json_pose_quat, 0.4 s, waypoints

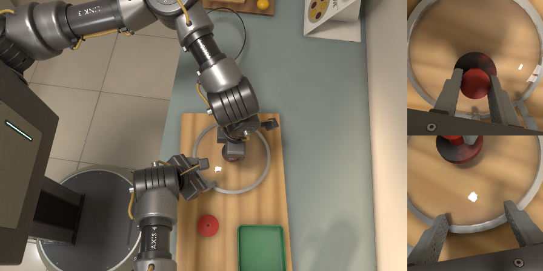R 503 90 37, 45 37 -81, 63 -78 0, 72. L 579 151 77, 0 -1 -100, 2 -100 1, 32. Base. Camera 530 -146 909, -4 37 -93, 100 7 -1
{"right": {"position": [0.503, 0.090, 0.037], "rotation": [0.103, -0.897, -0.319, -0.289], "gripper": 0.072}, "left": {"position": [0.579, 0.151, 0.077], "rotation": [0.003, 1.000, 0.009, 0.000], "gripper": 0.032}, "base": [0.000, 0.000, 0.000]}

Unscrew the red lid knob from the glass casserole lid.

{"right": {"position": [0.503, 0.089, 0.030], "rotation": [0.099, -0.898, -0.321, -0.285]}, "left": {"position": [0.580, 0.151, 0.075], "gripper": 0.043}}
